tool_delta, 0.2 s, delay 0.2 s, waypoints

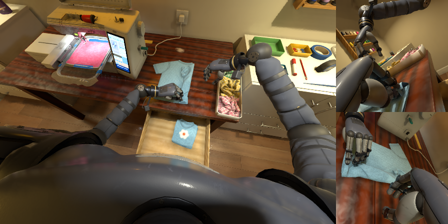R 221 474 400, 0 100 0, -79 0 61, 26, tips 15 26 124, 21 67 126, 4 67 125, -13 67 122, -28 69 109. L 72 567 347, 70 71 2, -71 70 -2, 0, tips 13 -40 124, 22 -50 126, 2 -48 124, -12 -47 122, -28 -49 109. Base. Camera 802, 0 91 42, 100 0 0

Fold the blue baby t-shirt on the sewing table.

R500500500500500500499t500500500i500499500m500501500r500500500l500499500 L500504497495500500501t506466482i496522489m503508495r500500500l500499500 B500500500
